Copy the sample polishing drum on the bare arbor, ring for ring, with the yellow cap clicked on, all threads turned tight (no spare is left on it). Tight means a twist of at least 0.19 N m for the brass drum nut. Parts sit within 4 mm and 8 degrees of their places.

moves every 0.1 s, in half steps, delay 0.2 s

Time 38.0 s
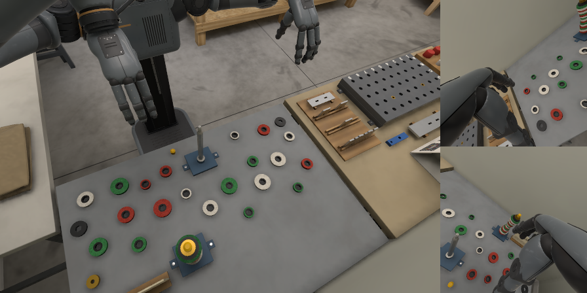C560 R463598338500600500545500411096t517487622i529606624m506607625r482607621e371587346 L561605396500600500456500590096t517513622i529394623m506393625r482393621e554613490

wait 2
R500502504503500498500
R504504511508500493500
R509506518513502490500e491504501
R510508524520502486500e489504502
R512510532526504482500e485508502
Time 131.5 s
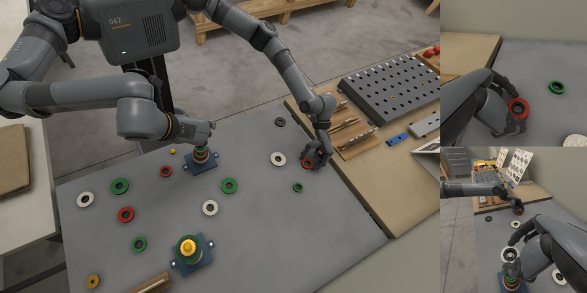C560 R495632342502582557598510481018t516523624i526571625m506544568r487541561e384607342 L601689344458582462425492566026t517482624i526425625m506456575r487459567e553634452

R500540500 Lm500500497r500500497
R500550500 L498504501t500494500i499508499m500500497r500500497
R500560500 Lm500500497r500500497
R500566500e501524502 L498504501t501493500m500500497r500500497
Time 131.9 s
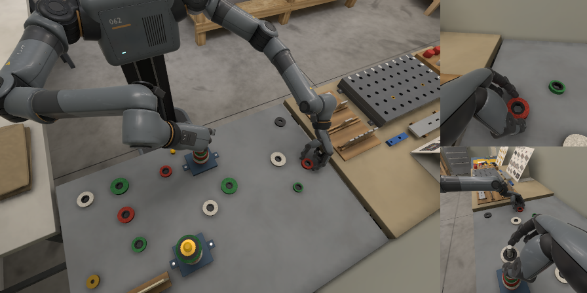C560 R495639342502582557598511482018t517523624i526571625m506544568r487541561e384611342 L601689344458582462425492566024t517481623i526425625m506456572r487459564e553634452

R500560500e501520502
R500542500e501516502 Lt501493499m500500497r500500497
R500524500t501503500i500497499e503510501
R500510500500500500500t500501500i500499500e500502500
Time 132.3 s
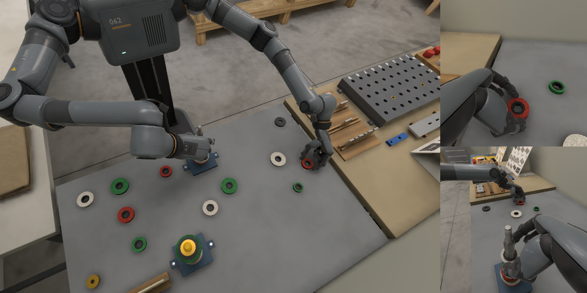C560 R495653342502582557598511482018t516523624i526571625m506544568r487541561e384616342 L601689344457582462425492566024t517481624i526426625m506456568r487459560e553634452

R500502500t500499500i500501500 Lm500499498r500499499
Rt500499500i500502500
Rt500498500i500502500
Rt500497500i500503500
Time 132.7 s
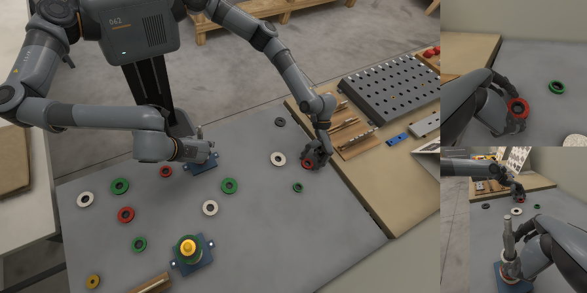C560 R495657342502582557598511482019t516522624i526571625m506544568r487541561e384617343 L601689344457582462425492566024t517481624i526426625m506456566r487459558e553634452

Rt500496500i500503500m500500501r500500501
Rm500499504r500499503
Rm500499505r500499504
Rr500500504
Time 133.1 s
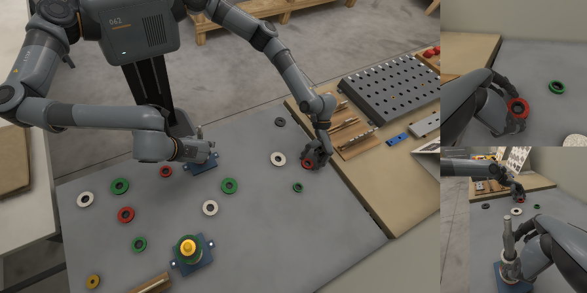C560 R495656342502582557598511482023t516519624i526574625m506544569r487541561e384617343 L601689344457582462425492566024t517481624i526426625m506455565r487458558e553634452

Rm500500503r500500503
hold
hold
R498498489t500495500i500505500 L499498503
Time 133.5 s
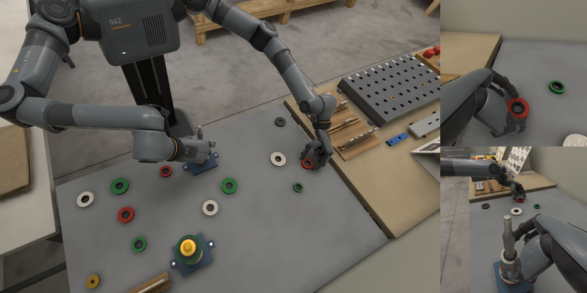C560 R495656342502582557598511482025t516518624i526575625m506543574r487540566e384617343 L601689344457582462425492566024t517481624i526426625m506455565r487458558e553634452

R497496476t500494500 L497490502
R494496455 L491476501t501495499i500507499r500499500
R488496437500504500500 L479462501499502498500t501497499i500504499m500501501r500499501
R474504427500512500500 L455450499499508498500t501497500m500501502r500500502
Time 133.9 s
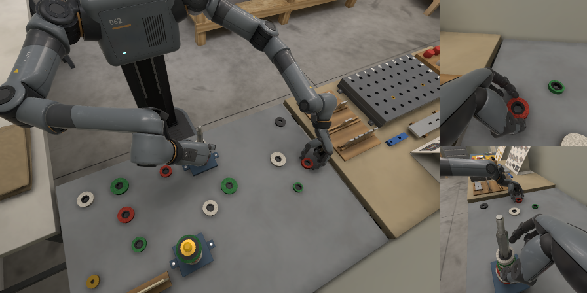C560 R495656338502582557598511482031t516513624i527580625m506543575r487540566e384617343 L600688344457582462425491566024t517481624i526426625m506455565r487458558e553634453

R459516424500518500500 L432444499500512500500m500501503
R445528421499524498500 L414440501500514500500t501495500r500501502e513470537
R436534417499528498500 L405440501500516500500t501494499i500505499
R433538419500530500500e454506509 L403440502501518502500t501493499i499506499
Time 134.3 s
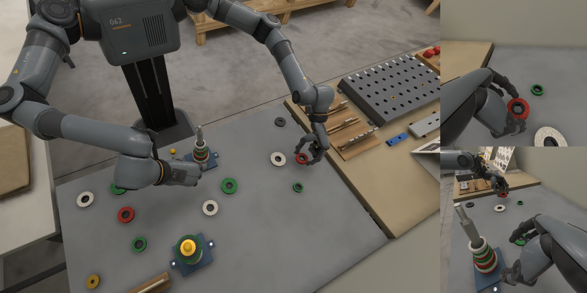C560 R488658322507582557596511472033t516512624i527580625m506543575r487540566e383618343 L589677344456582465429492570025t517482624i526426625m506456567r487458559e555630459

R434540421500532500500e456500508 L405440501501518502500m500500499r500500499
R435540420498532501500 L407440500500516500500t501493499i499507499m500500498r500499498
R434540421498530501500 L404442500500516500500
R434536418499530498500 L404438500501516502500m500499498r500499498
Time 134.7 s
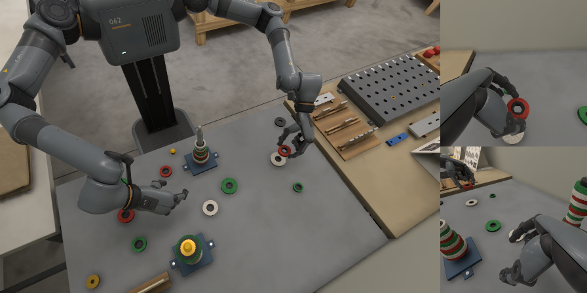C560 R475666304521582554587510451033t516512624i527580625m506543575r487540566e374619344 L568665344452583471438492578024t516481624i526426625m506456567r487459560e557624466

R434538421499532498500 L404440500501518502500
R435538420499532498500 L406440498500518500500
R436538422498530501500 L407440500500516500500
R442534430498526501500 L405440501501516502500e502484480
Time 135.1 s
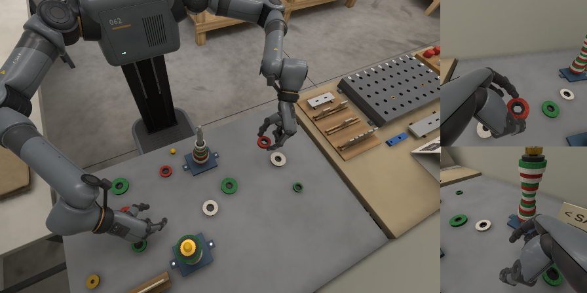C560 R461675286533582547573509433033t516512624i527580625m506543575r487540566e368621346 L547652344448582477448492585024t516481623i526426625m506455565r486457557e558620467

R450528441500524500500 L405442501501518502500e502486476
R465520458500518500500 L404442500500518500500e501490471
R480514475498510501500 L404442500498516501500e500490465
R491506489 L407442500499516503500
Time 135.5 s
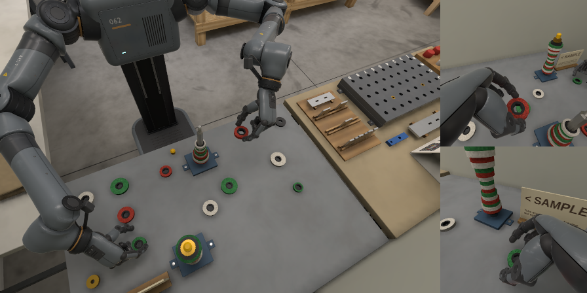C560 R450681272542581541559510420033t516512624i527580625m506543575r487540566e368624347 L526639344446582483459491591024t516481623i526426625m506455565r486457557e558617464

R498502497500502500500 L414446501501514502500
R500500500 L444466501500510500500
L481488500500504500500
L498498501
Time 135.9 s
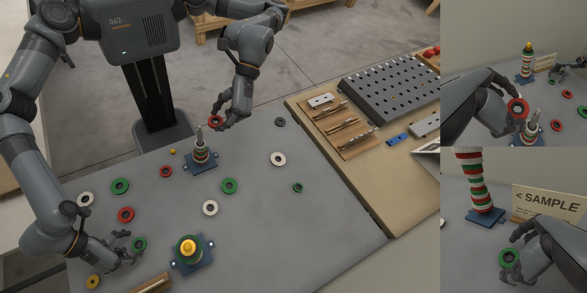C560 R448683269543582539557509418033t516512624i527580625m506543575r487540566e369625347 L507627344444582489469491595024t516481623i526426625m506455565r486457557e558615455

hold
hold
R503508501 L492502498
R507518500498500501500 L481504495501500502500
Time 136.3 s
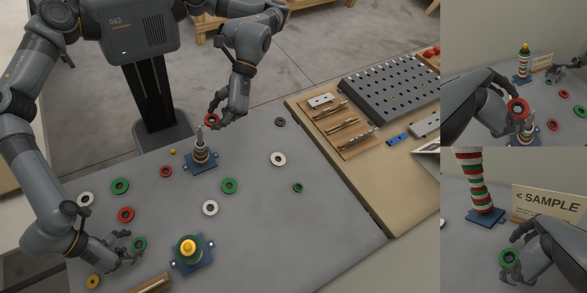C560 R448683269543582539557509418033t516512624i527580625m506543575r487540566e369625347 L506627344444582490470491595024t516481623i526426625m506455565r486457557e558615454

R507526500 L468508494504500502500
R504528500t501504500i500497500 L463514492504500502500
R503522501t500510500i499492500 L471520494503500501500
R502514499t501503500i500497500 L482526497
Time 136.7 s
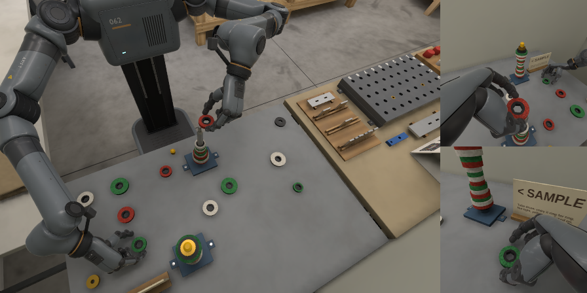C560 R449687269542582538557509418033t516512624i527580625m506543575r487540566e371626347 L501628343443581491470489595024t516481623i526426625m506455565r486457557e557616451

Rt501506499i500495499m500500499r500500499 L493530500
R501506502500500500500t500508499i499493499m500500497r500500497 L499532498
Rt500508499 L501534497501500502500
Rm500500497r500500497 L499536498
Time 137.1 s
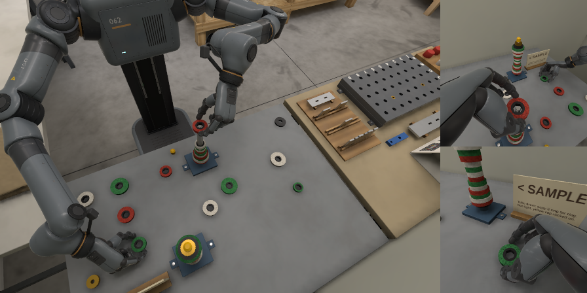C560 R450689269543582538557509418025t517518623i526576625m506544574r487540566e372628347 L498634343443582492470488595024t516481623i526426625m506455565r486457557e557618449

Rt500508499i500494499m500500497r500500497 L499546498
R498504501m500500497 L502556499t502493499m500500499
Rm500500497r500500497 L502562499
R500502500 L501562497
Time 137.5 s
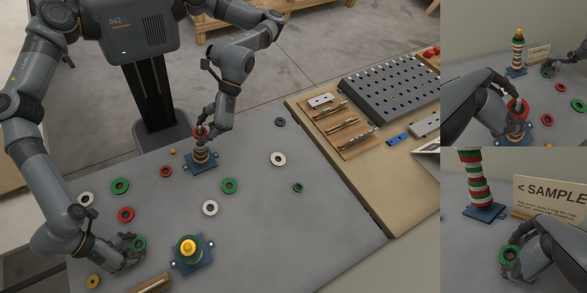C560 R450689269543582538557509418024t517519623i526574625m506544570r487540562e372628347 L497643343442581492470488595024t516481623i526426625m506455565r486457557e556622450

Ri500493499m500500497r500501497 L501546497
L502526499t501494499i499505499
Lt500498500i500501500
Rm500501498r500501499 L500504500t499500500i500499500
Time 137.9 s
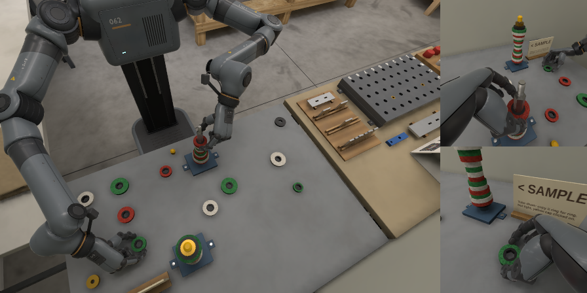C560 R450689269543582538557509418023t517519623i526574625m506544567r487541559e372628347 L498654342442581492470488595025t517482623i526427625m506455564r486457557e555627452

Lt500501500i500498500
Lt500501500i500498500
Lt500502500i500497500
Lt500503500
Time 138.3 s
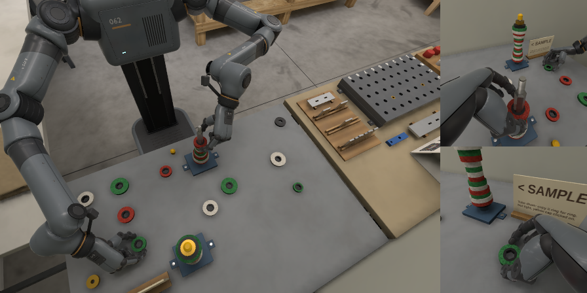C560 R450689269543582538557509418024t517519623i526574625m506544565r487542558e372628347 L498655343442581492470488595027t517483624i526425625m506455564r486457557e555628452

Li500498500m500500502r500501501
Li500498500m500501505r500501505
Lm500500506r500502506
Lm500500506r500502506
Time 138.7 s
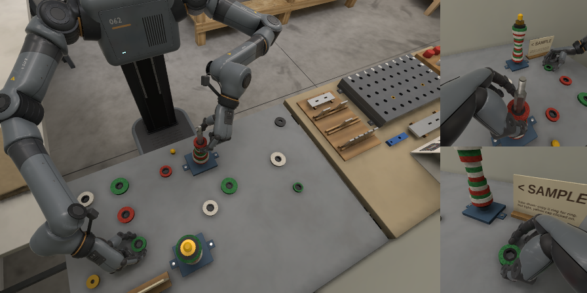C560 R450689269543582538557509418024t517519623i526574625m506545565r487542558e372628347 L498655343442581492470488595031t517486624i526422625m506455565r487458558e555628452

Lm500500505r500501505
Lm500501505
hold
hold
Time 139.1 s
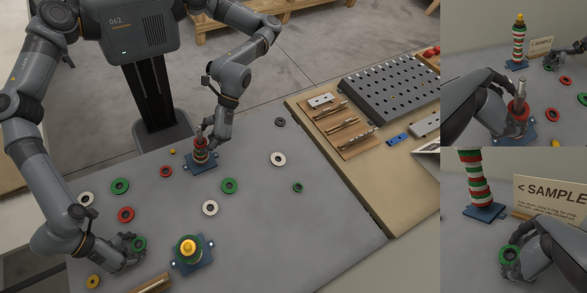C560 R450689269543582538557509418024t517519623i526574625m506545565r487542558e372628347 L498655343442581492470488595031t517486624i526421625m506456572r487460565e555628452

R500496500 L507498500t500506500i500494500
R500490500 L518496503
R505476504500498500500e490480499 L536494506
R511462514500494500500 L550490509
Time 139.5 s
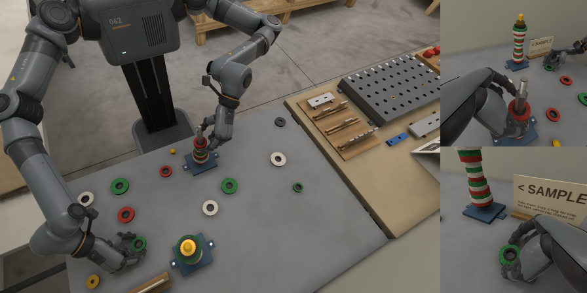C560 R450688269543582538556509418024t517519623i526574625m506545565r487542558e372628347 L499655343442581492470488595035t517489624i527418625m506456575r487460566e555628453

R524448532500488500500 L565484507e510470529
R538442552500484500500 L573482505499500498500
R547436563500480500500 L582476500496500498500
R552436567500476500500 L585474498497498499500
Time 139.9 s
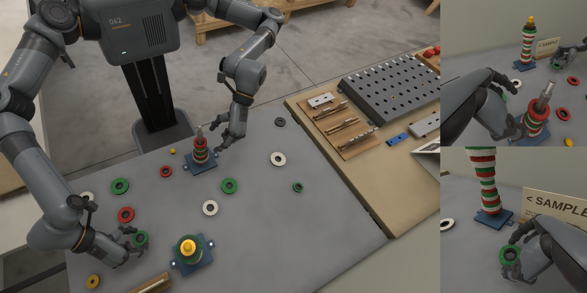C560 R453679274540582541561509422024t516519623i526574625m506545565r487542558e369623346 L511652344442581492470488595040t517492624i527416625m506456575r487460566e557624458

R555434567500476500500 L588470496497498499500
R554434570502476499500 L583472494496498498500
R554432570502474499500 L552482497
R554432570502474499500
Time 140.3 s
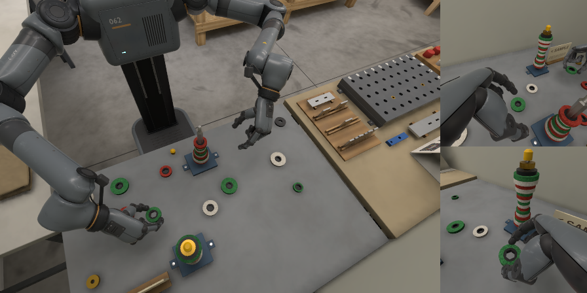C560 R464666289533582546573508433024t516519623i526574625m506545565r487542558e366618346 L530646343443582489468491594040t517492624i527415625m506456575r487460566e558619462

R554432570502476499500e518472491
R552434571500476500500
R554434570500476500500
R554434570502476499500
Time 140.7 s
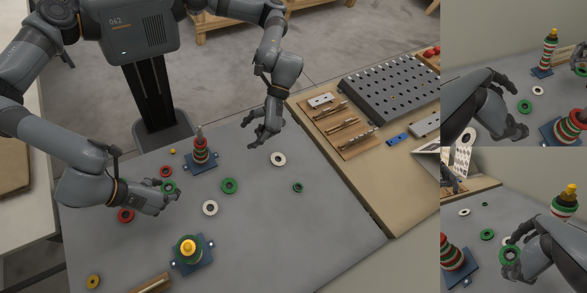C560 R475651305524582552585509447024t516519623i526574625m506545565r487542558e369613345 L534645343444582488468492594040t517492624i527415625m506456575r487460566e558618462

R554434570502476499500
R554434570500476500500
R554434570500476500500 L500500500
R549438566500478500500e550474493
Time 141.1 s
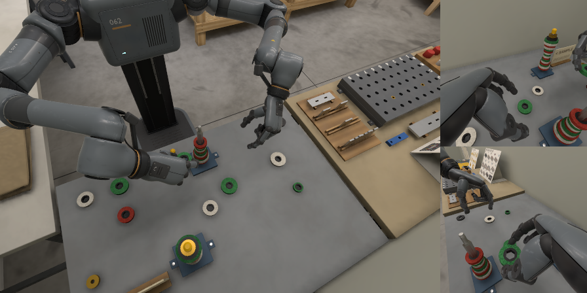C560 R485639318515582555592509461024t516519623i526574625m506545565r487542558e376609343 L534645343444582488468492594040t517492624i527415625m506456575r487460566e558618462

R531462540502486499500t502508499e533482496
R510488513
hold
R497500499
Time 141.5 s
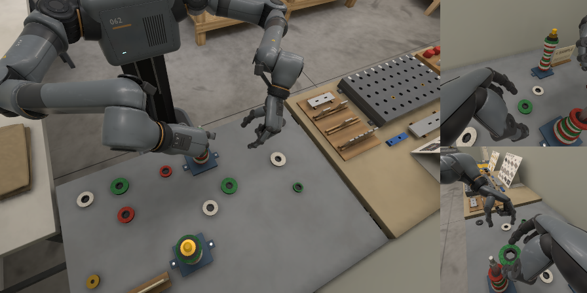C560 R495627331507582557597509476024t516519623i526574625m506545565r487542558e385605342 L534645343444582488468492594040t517492624i527415625m506456575r487460566e558618462

hold
R502500511501500502500
R501502521
R500504535499500503500
